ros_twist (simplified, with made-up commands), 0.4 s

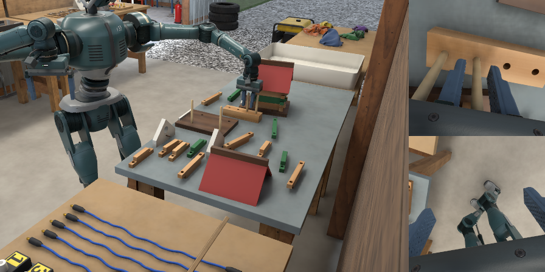R 366 -365 280, 1 0 -100, -66 -75 -1, 110. L 527 460 73, -1 0 -100, -96 -29 1, 28. Base. Camera 1475 -838 736, -60 65 -47, 72 70 4

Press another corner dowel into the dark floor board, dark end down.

right_twist: {linear: {x: 0.000, y: 0.000, z: 0.000}, angular: {x: 0.00, y: 0.00, z: 0.00}}
right_gripper: {position: 0.110}
left_twist: {linear: {x: -0.002, y: -0.001, z: -0.023}, angular: {x: 0.01, y: -0.01, z: 0.02}}
left_gripper: {position: 0.028}
cmd_vel: {linear: {x: 0.000, y: 0.000}, angular: {z: 0.000}}
